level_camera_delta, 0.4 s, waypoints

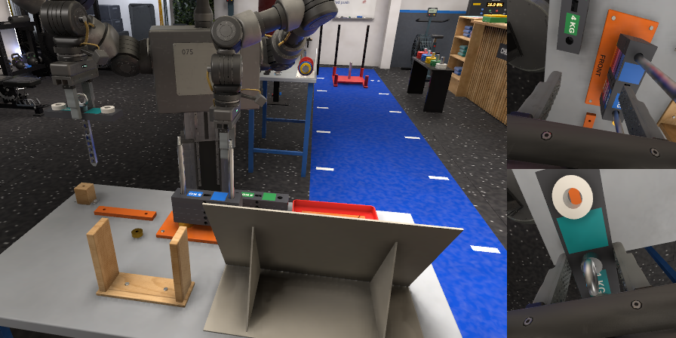R -414 264 858, 0 100 0, -16 0 -99, 50. L -63 376 893, 0 100 -1, -16 -1 -99, 70. Base. Camera 591, 1 44 90, 100 -1 0

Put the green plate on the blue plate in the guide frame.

R500496501500500500490 L584571536497500500500 B500500500
